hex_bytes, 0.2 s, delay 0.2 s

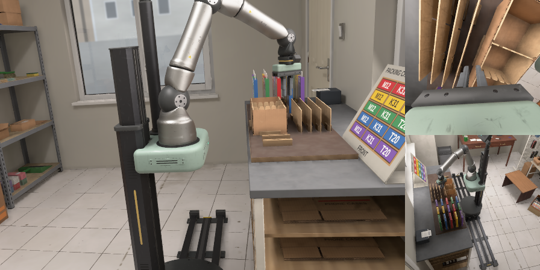R 339 239 1504, 0 100 0, -95 0 -33, 16. Base. Camera 1251, -2 25 97, 100 7 0

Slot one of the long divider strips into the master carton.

7B375984B8128039C5DB6800800800
